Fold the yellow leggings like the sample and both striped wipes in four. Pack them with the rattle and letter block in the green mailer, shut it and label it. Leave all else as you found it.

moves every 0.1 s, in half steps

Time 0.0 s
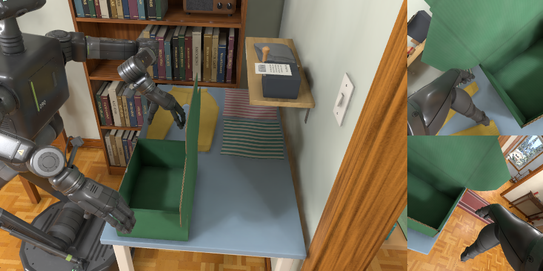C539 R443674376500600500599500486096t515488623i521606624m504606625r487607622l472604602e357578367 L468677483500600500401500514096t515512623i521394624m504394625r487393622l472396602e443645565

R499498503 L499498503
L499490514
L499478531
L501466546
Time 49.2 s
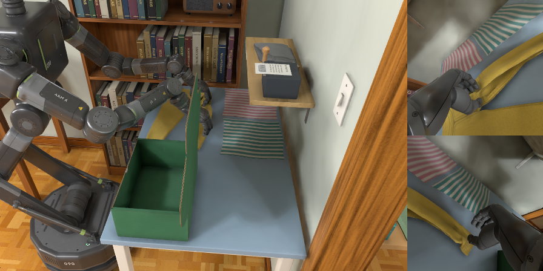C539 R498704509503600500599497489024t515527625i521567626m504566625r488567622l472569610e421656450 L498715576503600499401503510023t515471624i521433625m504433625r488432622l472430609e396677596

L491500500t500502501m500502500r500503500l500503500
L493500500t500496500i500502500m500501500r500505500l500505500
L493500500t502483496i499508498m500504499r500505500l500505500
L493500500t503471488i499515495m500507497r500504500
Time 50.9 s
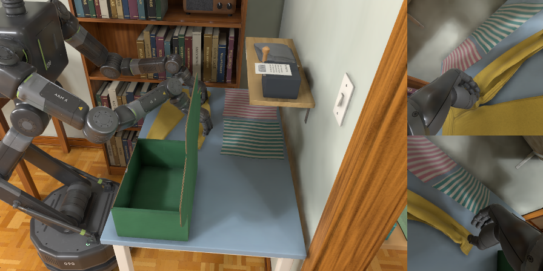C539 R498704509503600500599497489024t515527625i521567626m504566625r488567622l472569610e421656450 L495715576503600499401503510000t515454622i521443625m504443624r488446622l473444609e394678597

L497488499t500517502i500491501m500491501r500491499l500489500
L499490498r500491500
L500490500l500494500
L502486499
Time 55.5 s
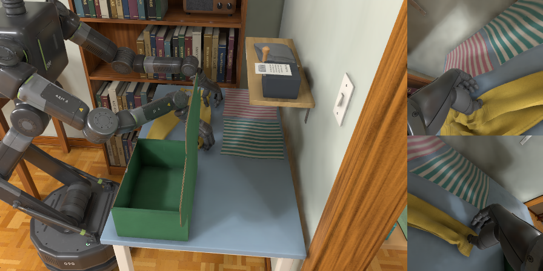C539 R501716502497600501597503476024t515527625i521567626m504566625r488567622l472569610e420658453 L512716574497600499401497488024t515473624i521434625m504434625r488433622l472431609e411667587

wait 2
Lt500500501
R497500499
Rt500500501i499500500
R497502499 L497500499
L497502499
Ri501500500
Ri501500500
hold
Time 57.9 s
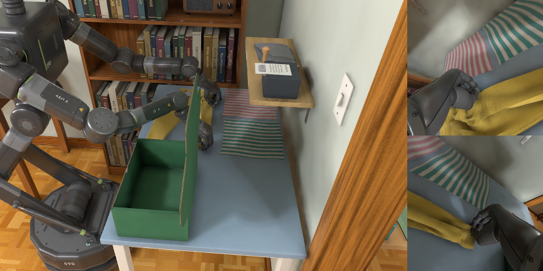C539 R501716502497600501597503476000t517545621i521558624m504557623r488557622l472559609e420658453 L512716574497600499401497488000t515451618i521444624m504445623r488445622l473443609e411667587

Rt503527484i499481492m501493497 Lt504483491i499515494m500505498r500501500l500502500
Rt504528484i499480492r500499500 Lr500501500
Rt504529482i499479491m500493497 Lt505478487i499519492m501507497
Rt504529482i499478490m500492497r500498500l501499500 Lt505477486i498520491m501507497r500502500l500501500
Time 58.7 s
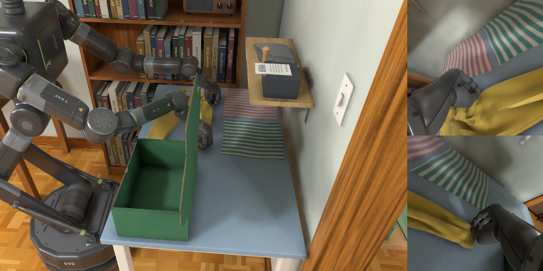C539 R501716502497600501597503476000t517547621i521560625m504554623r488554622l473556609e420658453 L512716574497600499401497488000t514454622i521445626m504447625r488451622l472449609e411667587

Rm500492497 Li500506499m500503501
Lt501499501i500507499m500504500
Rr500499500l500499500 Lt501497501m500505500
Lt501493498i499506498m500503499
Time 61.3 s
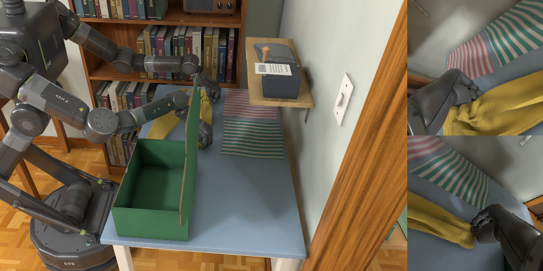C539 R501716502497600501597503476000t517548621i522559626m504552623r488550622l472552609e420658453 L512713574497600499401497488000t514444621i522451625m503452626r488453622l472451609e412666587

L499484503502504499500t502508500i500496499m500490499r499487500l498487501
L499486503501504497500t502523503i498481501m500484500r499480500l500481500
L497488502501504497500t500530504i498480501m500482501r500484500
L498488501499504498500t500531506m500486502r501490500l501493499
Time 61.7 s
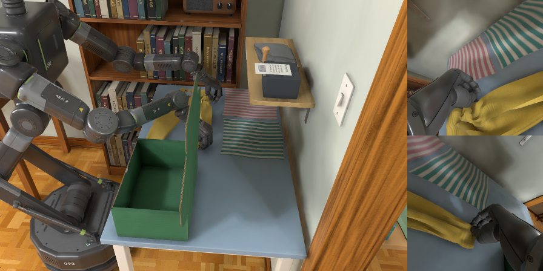C539 R501716502497600501597503476000t517548621i522559626m504552623r488550622l472552609e420658453 L512711575498600500400498491002t514456622i522439625m503439625r487434622l472433610e412666588

L498488504500504500500t500520503i499491501m501492501r501496500l501495499
L499488503500504500500i499497500
L498488501501504497500
L498488501501504497500
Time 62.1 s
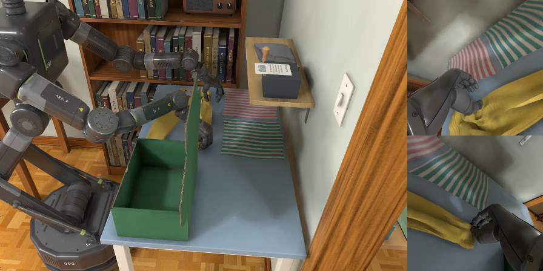C539 R501716502497600501597503476000t517548621i522559626m504552623r488550622l472552609e420658453 L512709575499600500400499493030t514476625i521431626m504431626r488431622l472428609e412666589

L497488502501504497500
L498486501500504500500
L498488501500504500500
hold
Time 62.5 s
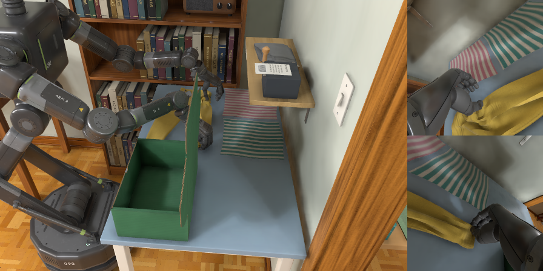C539 R501716502497600501597503476000t517548621i522559626m504552623r488550622l472552609e420658453 L512707576500600500400500496030t514476625i521430625m504431626r488431622l473428609e411666590

hold
hold
L496506498500498500500
L494514494501494502500
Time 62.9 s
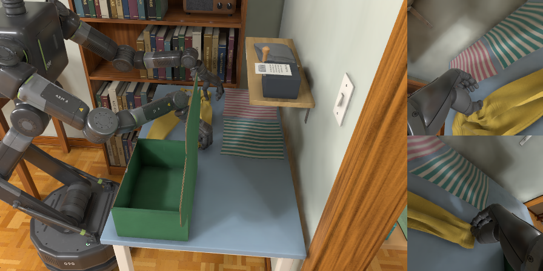C539 R501716502497600501597503476000t517548621i522559626m504552623r488550622l472552609e420658453 L512708576500600500400500496030t514476625i521430625m504431626r488431622l473428609e411666590

L492520491499492503500
L492518491499492503500
L492520491499492503500
L492518491500492504500
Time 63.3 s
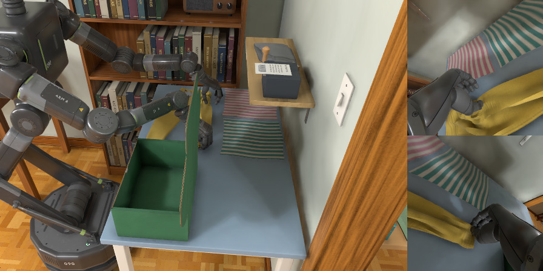C539 R501716502497600501597503476000t517548621i522559626m504552623r488550622l472552609e420658453 L511712574497600500401497490030t514476625i521430625m504431626r488431622l473428609e411667588

L494512494
L496502498
hold
hold
L498502501
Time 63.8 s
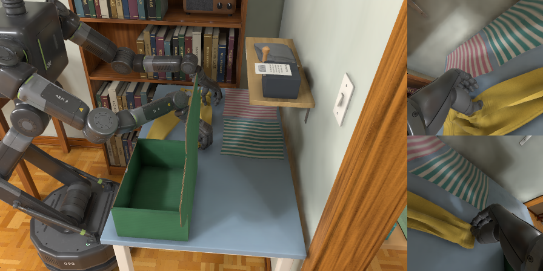C539 R501716502497600501597503476000t517548621i522559626m504552623r488550622l472552609e420658453 L510713574496600499401496489030t514476625i521430625m504431626r488431622l473428609e411667587

L497506499
L497510499
L499510498
L499508498
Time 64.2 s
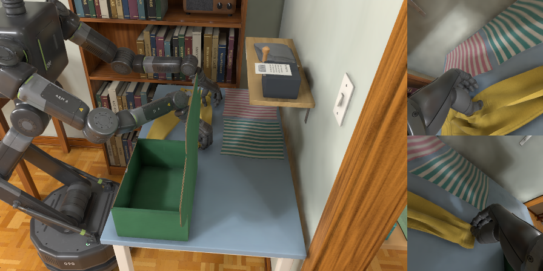C539 R501716502497600501597503476000t517548621i522559626m504552623r488550622l472552609e420658453 L510715574496600499401496489030t514476625i521430625m504431626r488431622l473428609e411667587

L499506498
L497504499t501500500
L497504499
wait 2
Lt501499500i500501500m500501499r500502500l500503500
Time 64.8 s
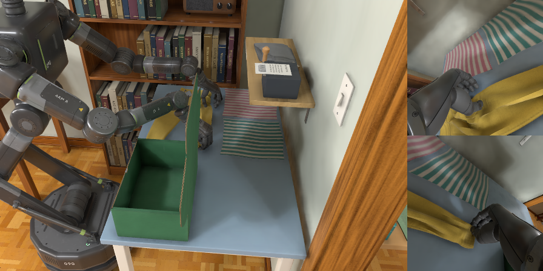C539 R501716502497600501597503476000t517548621i522559626m504552623r488550622l472552609e420658453 L511716574496600500401496489030t514476624i521430625m504431626r488431622l473428609e411667587

L495504499t501495499i500503499m500503499r500507500l500507500
L492504498t501497500i500502500r500503500l500502500
L490502499m500501500r500504500l500504500
Lt502494499i500503500m500501500
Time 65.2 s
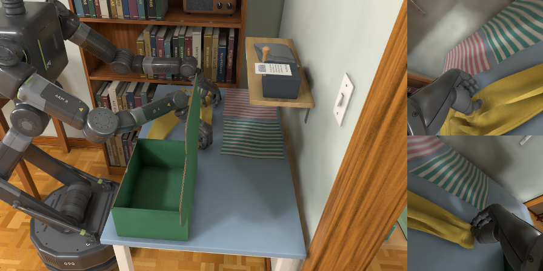C539 R501716502497600501597503476000t517548621i522559626m504552623r488550622l472552609e420658453 L510716573496600500401496489024t514473624i521433625m504434625r488436622l472434609e410668587

L493504500t501497500i500504500m500504500l500503500
L493502500t501497500i500505500r500501500
L493502500i500504500m500504500r500503500l500502500
L493502500t501497501i500504500m500503500l500502500
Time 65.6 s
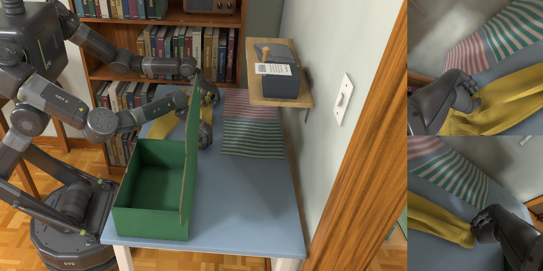C539 R501716502497600501597503476000t517548621i522559626m504552623r488550622l472552609e420658453 L509716573496600500401496489017t514469624i521438625m504438625r488438622l472436609e409669587

L493502500i500504500m500504500r500504500l500504500
L491504500t501497500
L490504499m500501500r500505500l500505500
Lt501492498i499504499m500502500r500505500l500505500
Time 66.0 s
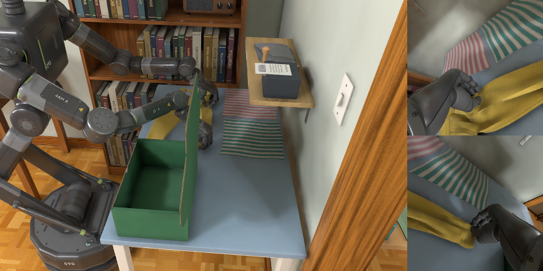C539 R501716502497600501597503476000t517548621i522559626m504552623r488550622l472552609e420658453 L508716573496600500401496489009t515465624i521441625m504441625r488442622l472440609e409669588

L493504500t502488497i499507498m500503499
L493502500t502488496
L493502500i500505498m500503499r500502500l500502500
Li500505498
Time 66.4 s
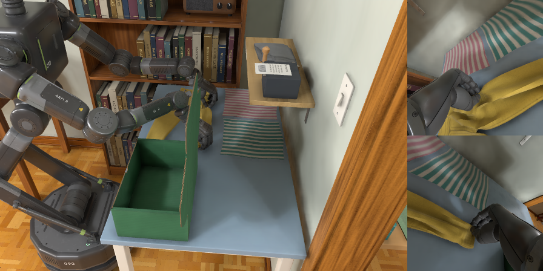C539 R501716502497600501597503476000t517548621i522559626m504552623r488550622l472552609e420658453 L507716573496600500401496489000t515459622i521444625m504444624r488447622l472445609e408670588

Li500506498
hold
Lt501493498m500502499
hold
Lr500501499l500501500
Lt502492498
hold
Li499507498r500501500
Lm500503500
Ll501501500
R495492499t503526485i498477490m501494498 L497496502t502489496i500509497m500504499r500501500
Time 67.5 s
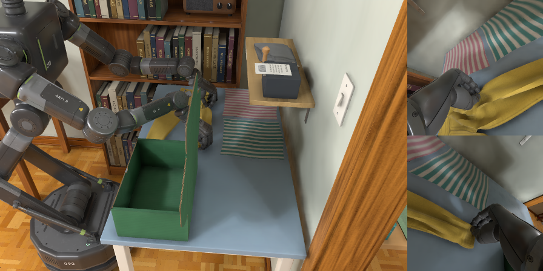C539 R501716502497600501597503476000t517548621i522559626m504552623r488550622l472552609e420658453 L507716573497600500401497489000t515458623i521444625m504445625r488449621l472447609e408670588

R489480497499500498500t502521489i498479492m501496499 L498484501501502497500t502488495i500510496r500502500l500502500
R484470496t502518492i499481493 L499472503501504497500m500504498
R482466497498500497500t501515493i500482494m500497499 L500462500500506496500
R482466497t500514494l500499500 L500460500500506496500i499510497
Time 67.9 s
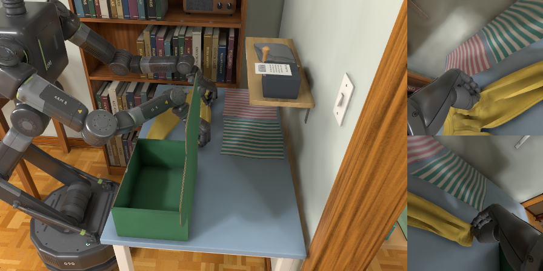C539 R499711501499600500597502475000t517548622i520560627m504553624r488550622l472552609e419658450 L507712573498600500400498491000t515458623i522445625m504447624r488450621l472449609e407670589

R482466497499500498500t500513494i500483494r500499500 L502462499
R479466496500500496500t500512495 L498466501500504496500
R473466497498500492500i499484494 L490466503500506493500
R468466496497500490500t499511495 L482468505501508490500t502488495
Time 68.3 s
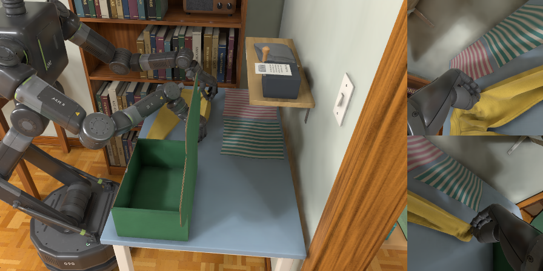C539 R495705501502600500597498476000t518548622i522560627m504552624r488549622l472551609e418659446 L507705574502600500400502494000t515458623i522445626m504447624r488451621l472449609e407670591

R465464495497500490500 L481468506501506490500
R465464495498500492500m500498499 L481468506501506490500
R466464497498500492500 L481468506500506491500
R468468497499500489500t500510496e494496478 L480472505499506489500
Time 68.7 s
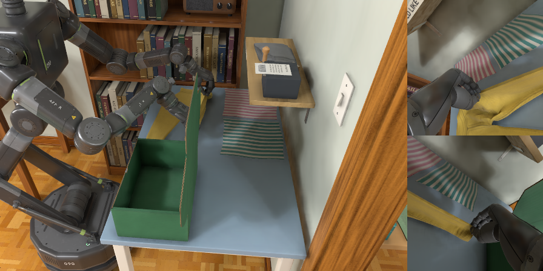C539 R489698500508600498597492476000t517548622i521560627m504552624r488549622l472551609e416659441 L504699575508600500400508499000t515458622i522445626m504447624r488451621l472449609e402673596

R468474497499500489500i500485495 L475478505500506488500
R469478499497500490500m501498499 L472482504501504490500
R468480500498500492500 L471482505500504491500
R469480502497500490500 L473482506500504491500
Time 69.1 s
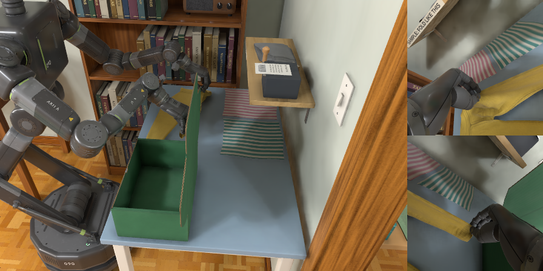C539 R484694500515599496596485476000t518547622i522560627m504552624r488549622l472551609e415660437 L500696576515599500401515502000t515458622i522445626m504447624r488451621l472449609e396675599

R468480500497500490500 L472482504499504489500
R468480500497500490500 L472484504499504489500
R468480500498500492500 L472482504499504489500
R475484500498500492500 L479486503500504493500
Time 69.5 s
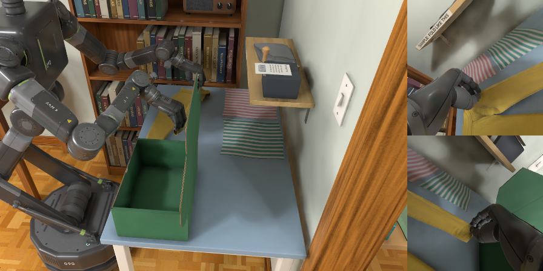C539 R477690500522597494595478476000t518547622i523560627m504552624r488549622l472551609e413661435 L494692577523597498403523505000t515458622i522445626m504447624r488451621l472449609e390678603

L488490502
L496496500
hold
hold
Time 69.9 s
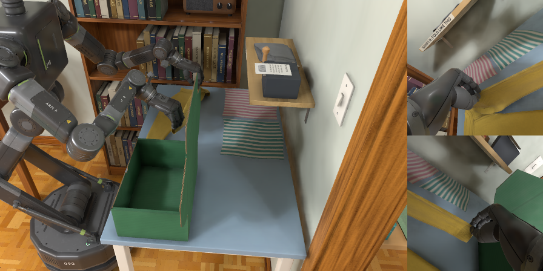C539 R476689500524597494594476476000t518547622i523560627m504552624r488549622l472551609e413661435 L493692577524597498403524506000t515458622i522445626m504447624r488451621l472449609e389678604

hold
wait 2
R496498498 L497496499
R490496499499500498500 L493490500501500497500
R484494500500500496500 L488484502500500493500
